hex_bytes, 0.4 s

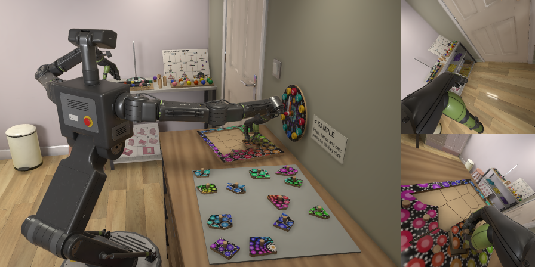R 242 701 1537, -1 100 -1, -70 0 71, 7, tips 15 36 124, 24 58 125, 7 58 125, -10 42 59, -22 40 54. L -494 514 1905, 0 100 0, -49 0 -87, 96, tips 15 12 123, 21 -106 124, 4 -106 125, -13 -107 122, -28 -104 102. Base. Camera 748, 0 40 92, 100 0 0

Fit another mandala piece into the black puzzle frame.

7F47DA86B800800800FFF800800800800800800800800800800800800800800800800800800800800800000800800800800800800800800800800800800800800800800800800
